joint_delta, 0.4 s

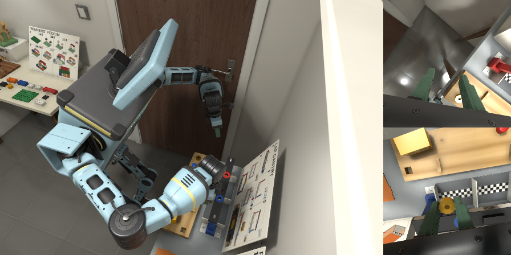R joints 121 33 -92 97 -88 90 -119, 523 -144 155, 0 0 -100, -6 100 0, 26. L joints 96 49 -63 123 -109 103 92, 465 225 148, 21 3 -98, 42 -91 6, 44. Torso joints 397. Base. Camera 581 -594 1030, -20 66 -73, 94 33 4

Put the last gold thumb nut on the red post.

R515521511399510529170474 L511402404490533479778500 T501 B500500500
